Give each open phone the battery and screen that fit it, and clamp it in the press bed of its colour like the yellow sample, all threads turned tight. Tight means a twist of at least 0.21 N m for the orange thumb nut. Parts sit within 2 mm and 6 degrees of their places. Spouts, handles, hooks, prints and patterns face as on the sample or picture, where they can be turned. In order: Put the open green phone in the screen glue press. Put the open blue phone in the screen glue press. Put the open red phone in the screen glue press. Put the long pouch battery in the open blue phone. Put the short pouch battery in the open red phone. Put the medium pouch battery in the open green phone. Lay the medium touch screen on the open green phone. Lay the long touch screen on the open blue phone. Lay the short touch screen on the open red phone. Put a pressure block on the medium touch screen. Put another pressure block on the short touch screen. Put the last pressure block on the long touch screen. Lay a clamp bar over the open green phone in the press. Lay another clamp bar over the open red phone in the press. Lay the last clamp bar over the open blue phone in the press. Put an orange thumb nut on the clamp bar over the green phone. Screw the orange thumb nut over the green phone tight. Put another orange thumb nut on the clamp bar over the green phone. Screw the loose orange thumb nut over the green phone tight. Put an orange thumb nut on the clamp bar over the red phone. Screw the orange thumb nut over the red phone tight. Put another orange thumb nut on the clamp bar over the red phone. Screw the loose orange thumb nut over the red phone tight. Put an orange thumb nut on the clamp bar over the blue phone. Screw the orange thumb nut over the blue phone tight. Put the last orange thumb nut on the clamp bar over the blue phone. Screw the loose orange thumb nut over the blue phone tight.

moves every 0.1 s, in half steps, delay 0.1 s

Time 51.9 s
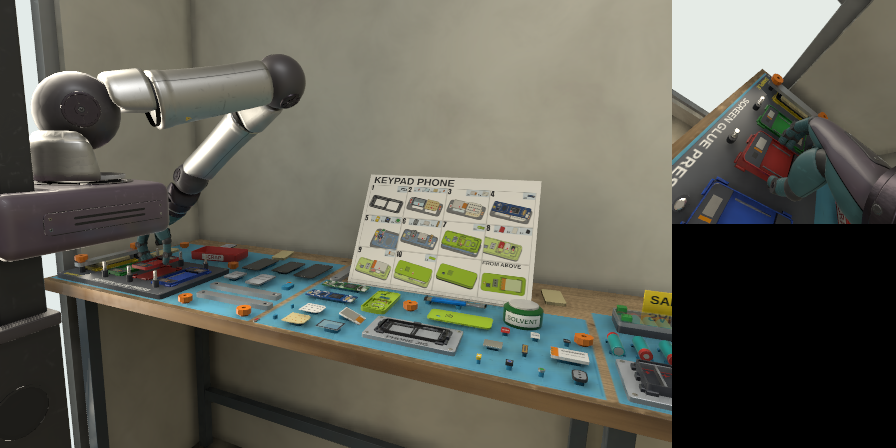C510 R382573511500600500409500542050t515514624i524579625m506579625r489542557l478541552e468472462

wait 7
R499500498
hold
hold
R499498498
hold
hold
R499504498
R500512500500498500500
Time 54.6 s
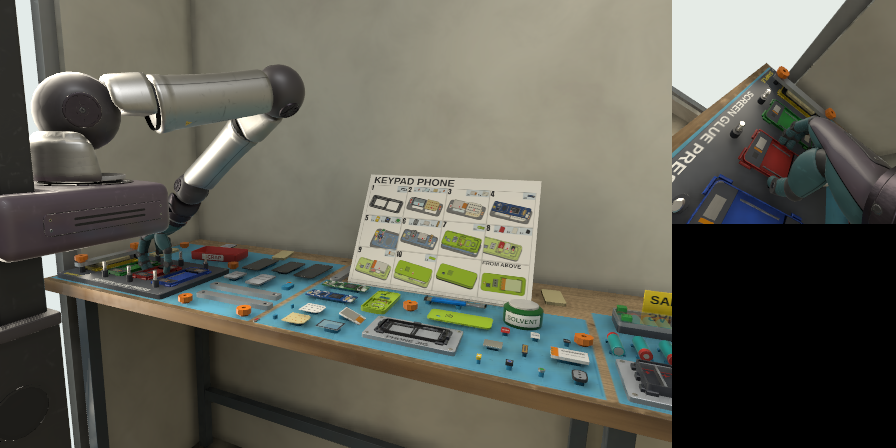C510 R382579512500600500409500541050t515514624i524579625m506579625r489542557l478541552e468476464

hold
Rt500504500i500498500m500498500
R501500497t499500500i500500501m500499500
Rt500498500i500502500m500502500
Rt500497500i500504500m500504500
hold
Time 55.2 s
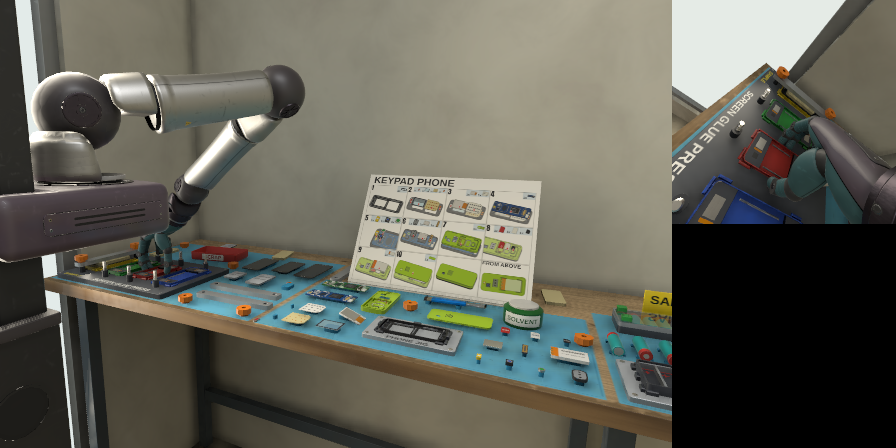C510 R382579512500600500409500541052t515512624i524580626m506580625r489542557l478541552e468476464

Rm500502500
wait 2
R499494498
R499486498
R499466498r500500501l500500501
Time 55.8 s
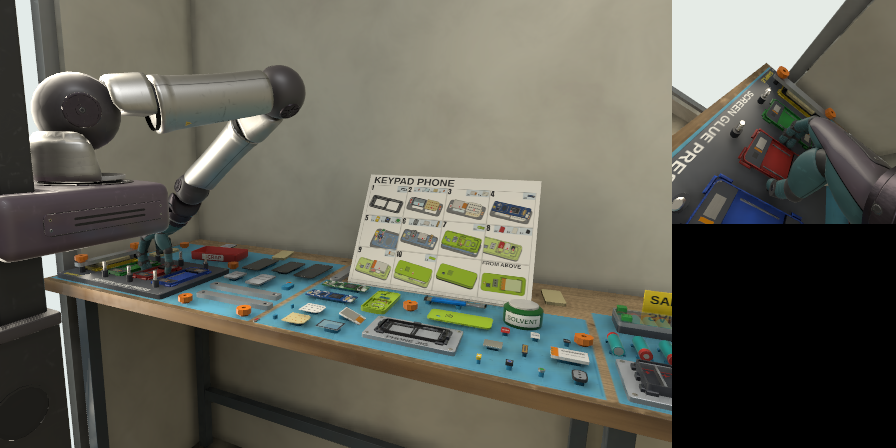C510 R382579512500600500409500541057t515510624i524583626m506583625r489542557l478541552e468476464

R499442498r500500502l500500503
R501422497r500498506l501498505
R499414498r500499504l501499503e512462468
R501426497r500501504
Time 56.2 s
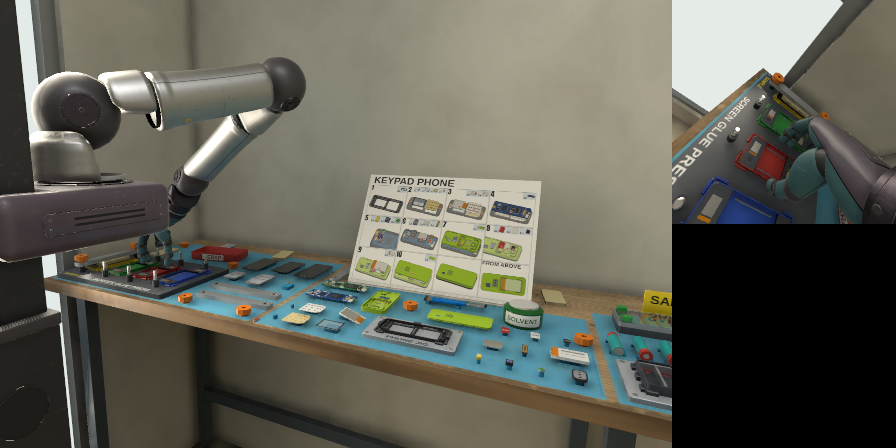C510 R382573512500600500409500541057t515510624i524583626m506583625r490542560l478541555e469472461

Rr500500502l500500502
R501476497r500500502
Rr500500502
Rr500500502l500500501
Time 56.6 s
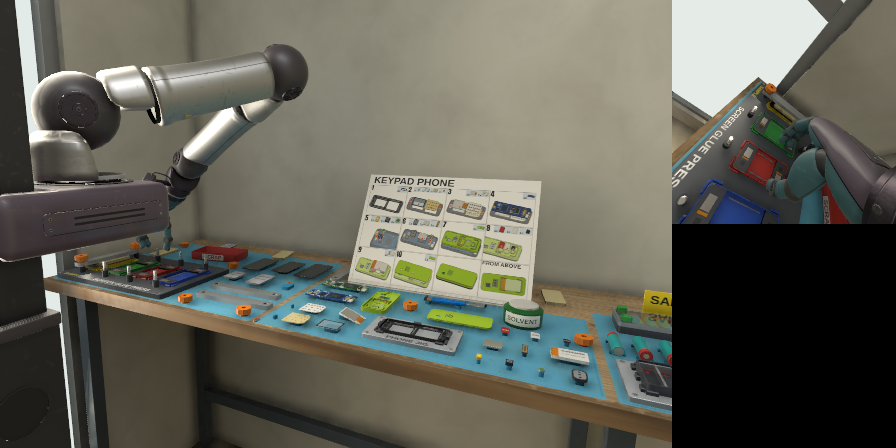C510 R382564512500600500409500541057t515510624i524583626m506583625r490541564l478540558e470468458

R499498498
Rr500499501
Rt500499500i500501500m500499500
Rt500495501i498507501m499490497
Rt500487500i495514500m498471481
Rt500482499i494518498m499465462l501499501
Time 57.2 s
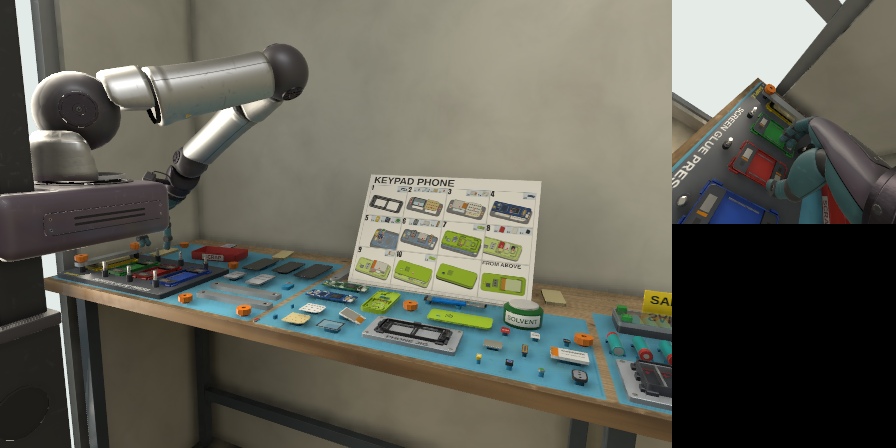C510 R382563512500600500409500541059t515509625i523586626m506580624r490541566l478540559e470468458

Rt500483498i494513498m501474459
Ri496508498
hold
Rm501500494
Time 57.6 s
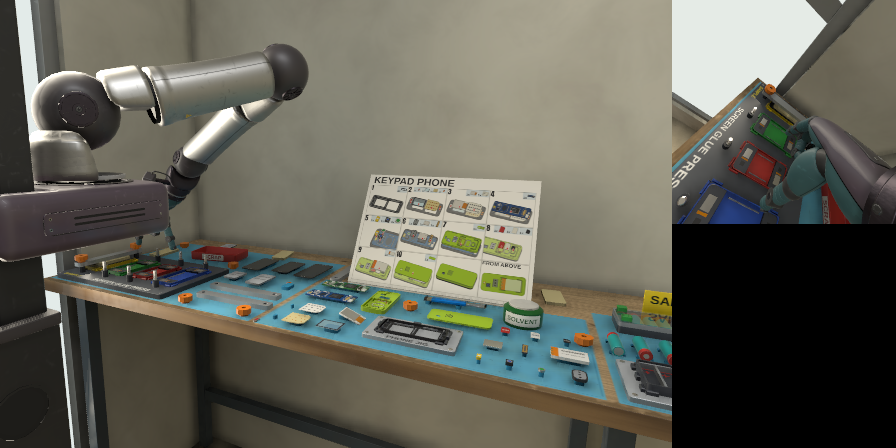C510 R382563512500600500409500541070t515488623i516605624m506544580r490540566l479539560e470468458

hold
R504498498t500511502i500489502
R507494497m500500499
R528492494t500513500i500487500
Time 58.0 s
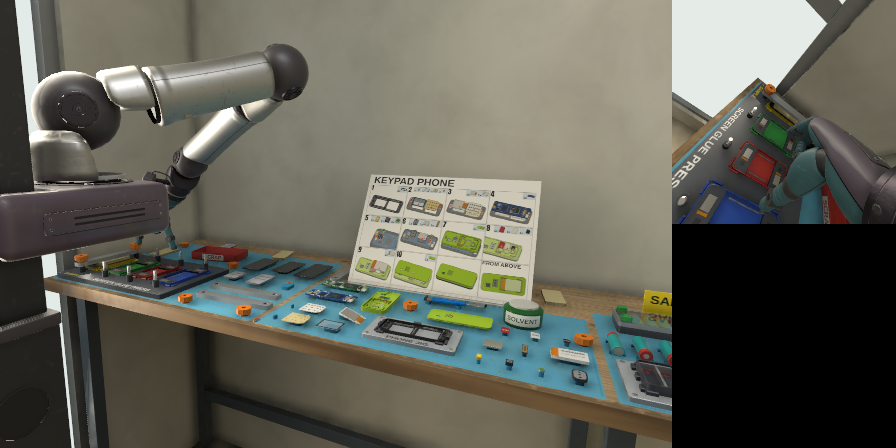C510 R382563512500600500409500541067t515490624i515602625m507544575r490540566l479539560e470468458

R555492490t500510495i500489492
R588496486t500509491i500489487
R617498482t500512484i500489484e563548392
R634498481i500497492e562554380
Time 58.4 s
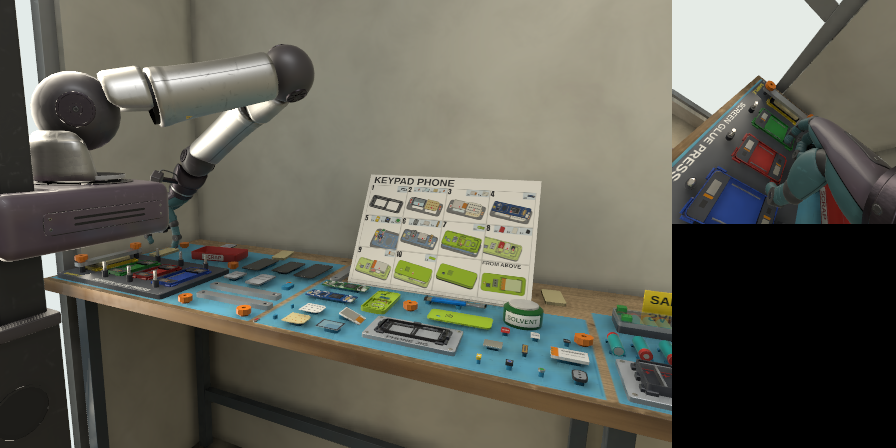C510 R388562511500600500409500541041t515507620i516584618m506543574r490540566l479539560e474470451

R642500479t500505492i500497495e555554374
R644498479t500501499i500499500e542548380
R646500478t500503500i501496499m500500497r500500497l500501498
R647500480t500501500i500499500m499500500r501500500l501500500
